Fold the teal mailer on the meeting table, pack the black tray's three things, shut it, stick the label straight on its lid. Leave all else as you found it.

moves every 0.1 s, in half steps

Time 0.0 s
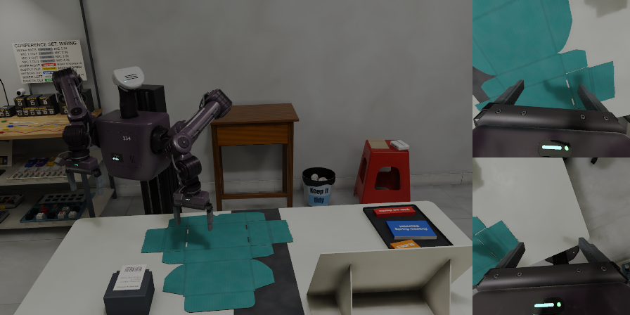C522 R358658572500600500406500535110e325570649 L457679541500600500406500535110e478590611

R500498503 L500498503
R499496501 L500496503
R497492503e501494496 L500490503e499494496
R499484504e501486496 L499482501e499484496
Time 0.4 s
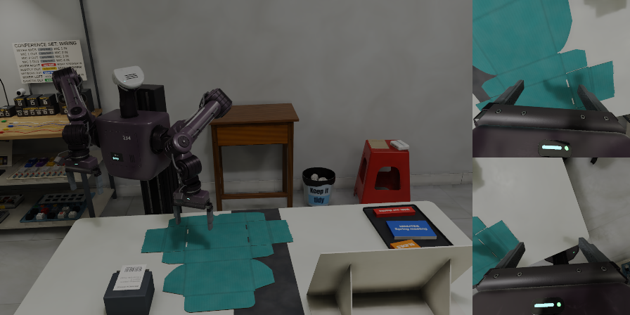C522 R358656572500600500406500535110e325570649 L457677541500600500406500535110e478590611

R499476504e501480496 L497476503e497478494
R499470501e503474494 L499470504e497472494
R499464501e503466494 L500462503e499464496
R499458504e503462494 L500456503e499460496
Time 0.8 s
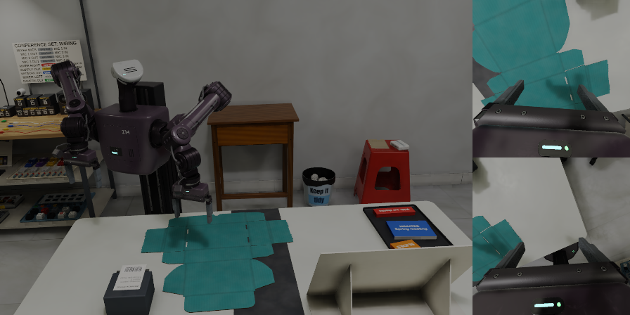C522 R358649571500600500406500535110e325563649 L457670541500600500406500535110e478583611

R499452504e503460497 L500452503e496458496
R500448503e504460499 L497448503e494456497
R499452501e503462497 L497450503e494456497
R497458503e503462494 L499456501e496460496
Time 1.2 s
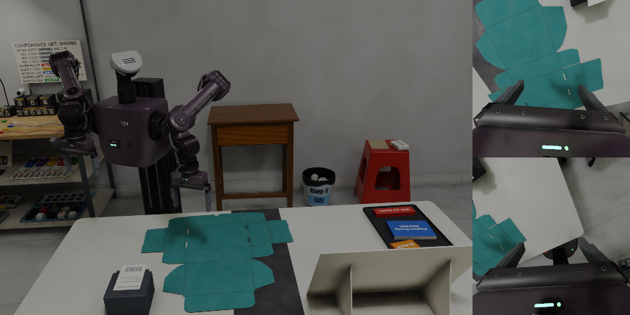C522 R358638572500600500406500535110e326554650 L457659541500600500406500535110e477573612

R497462503e503462494 L500460503e499462496
R500460503e503462494 L500460503e499462496
R500458503e503462494 L499458504e499460496
R499458504e501462496 L499456504e497460494
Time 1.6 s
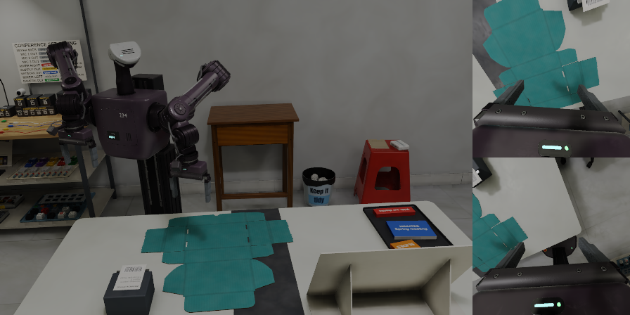C522 R358629571500600500406500535110e326545650 L457650541500600500406500535110e477564612

R497460503e501462496 L497458503e497460494
R497458503e503462494 L499458501e497460494
R500458503e503462494 L500458503e497460494
R500458503e504462496 L500456503e499460496
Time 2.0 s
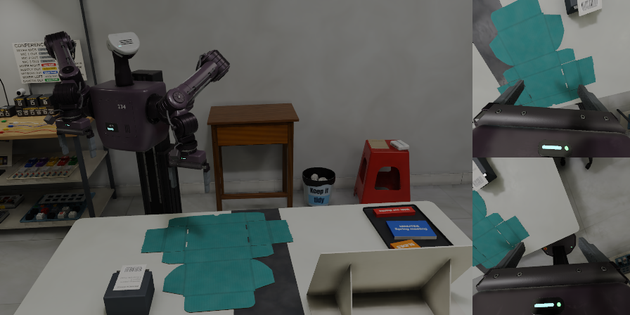C522 R358620571500600500406500535110e325536650 L457641541500600501406500535110e477555612

R499458504e503462494 L499458504e499460496
R499456504e501462496 L497456503e496458496
R497458503e503462494 L497456503e496460496
R499460501e503462494 L500458503e497462494
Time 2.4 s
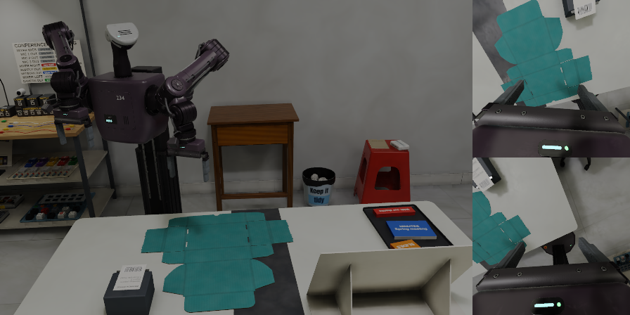C522 R358611572500600500406500535110e325526650 L457632541500600500406500535110e477546612

R500462503e503462494 L500462503e500462494
R500460503e503462494 L500458503e497460494
R499456504e501462496 L499454504e496458496
R499458504e501462496 L499456504e496460496
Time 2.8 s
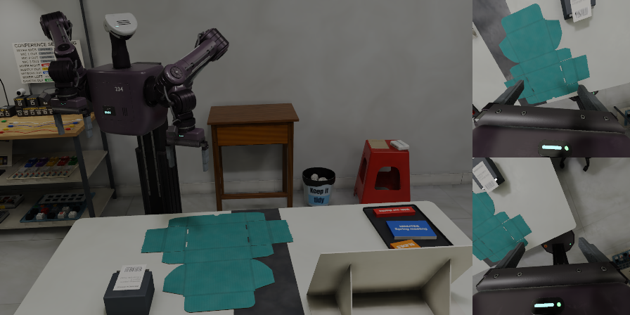C522 R358602571500600500406500535110e325517650 L457623540500600500406500535110e477537612

R497458503e504462496 L499458504e497460494
R497458503e504462496 L497458503e497460494
R499460504e501462493 L499460501e497462494
R499458504e503462494 L500458503e497460494
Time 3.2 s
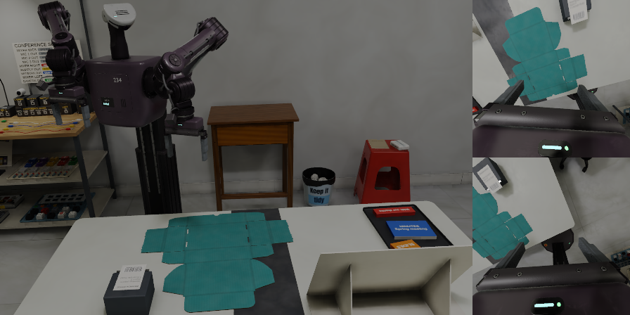C522 R358593572500600500406500535110e325508650 L457614540500600500406500535110e477528612

R499458501e503462494 L499458504e497460494
R497458503e503462494 L499458504e497460494
R499460504e503462494 L499458504e497460494
R499458504e503462494 L499456504e497460494
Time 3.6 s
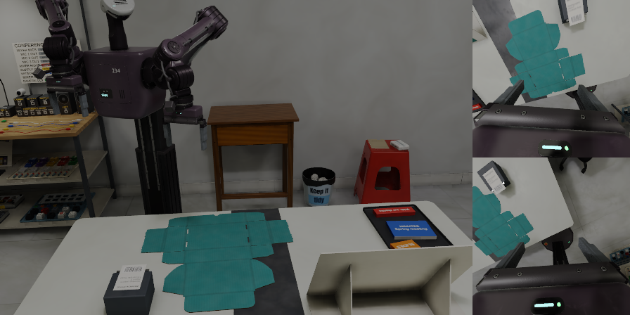C522 R358585571500600500406500535110e325499650 L457606541500600500406500535110e477519612

R499458504e503462494 L499458504e497460494
R499458504e503462494 L499458501e497460494
R497460503e503462494 L499458501e497460494
R499464501e503464491 L499464504e498462493
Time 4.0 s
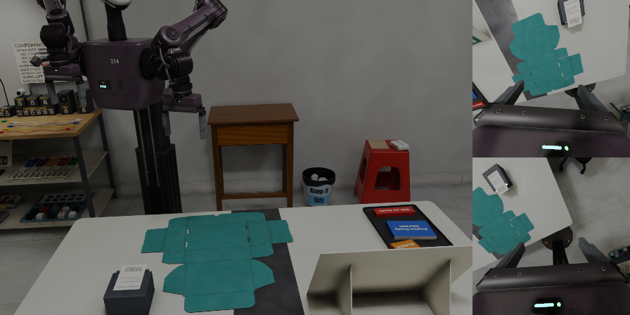C522 R358575571500600500406500535110e325490650 L457596540500600500406500535110e478510612

R500472503e503468489 L499472504e500466492
R499480504e503478491 L499478504e498478493
R499488504e503490494 L499486504e497488494
L499492504
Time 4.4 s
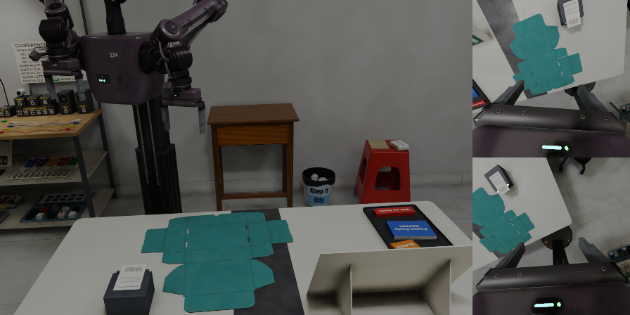C522 R358572571500600500406500535110e325484649 L457593541500600501406500535110e478504611

hold
R497496503
hold
hold
E498500
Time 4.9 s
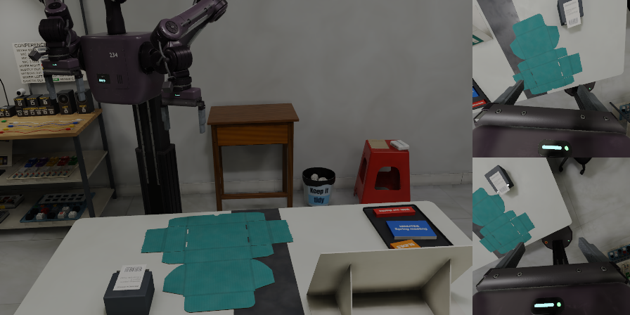C522 R358572571500600500406500535110e325484649 L457593541500600500406500535110e478504612

E484502
R499498504 E457504
E424508
E394511
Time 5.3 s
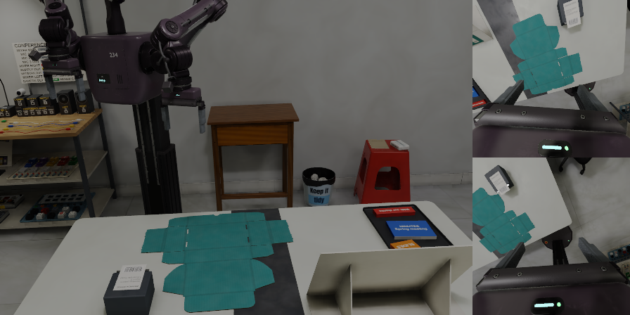C522 R358572571500600500406500535110e325484649 L457592541500600500406500535110e478504612

E371513
E359514
E360514
E373513
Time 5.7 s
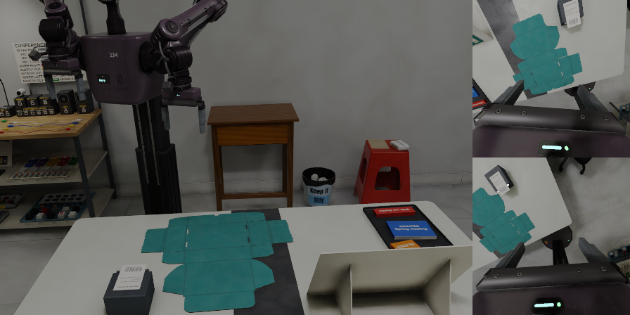C522 R358572571500600500406500535110e325484649 L457592540500600500406500535110e478504612

E397510
E431507
hold
hold
